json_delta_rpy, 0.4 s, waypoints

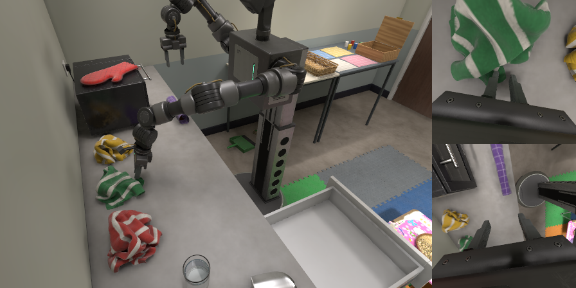R 430 -160 1272, 0 0 -100, -100 0 0, 60. L 741 161 946, 32 -4 -94, -17 -99 -1, 24. Camera 766 1016 1739, -33 -70 -63, -90 43 0

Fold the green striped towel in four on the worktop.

{"right": {"position": {"x": -0.2, "y": 0.0, "z": 0.1}, "rotation": {"roll": -0.1, "pitch": 0.0, "yaw": 0.0}}, "left": {"position": {"x": -0.4, "y": -4.4, "z": -3.0}, "rotation": {"roll": 0.2, "pitch": 1.5, "yaw": -16.7}}}
